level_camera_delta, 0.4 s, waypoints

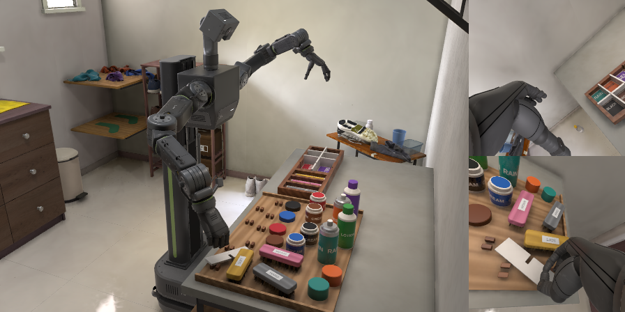R -46 664 1001, -5 96 29, 61 26 -75, 0, tips 15 31 91, 16 43 92, 5 37 62, -8 34 56, -18 33 50. L 378 389 1932, 0 100 0, -92 0 39, 81, tips 13 10 103, 18 -89 104, 3 -90 105, -11 -90 102, -24 -88 86. Base. Camera 734, 0 37 93, 100 0 0

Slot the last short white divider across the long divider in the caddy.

R500470499500500500501t500504498i501497498m500500497r500500497l500500498 L500500500
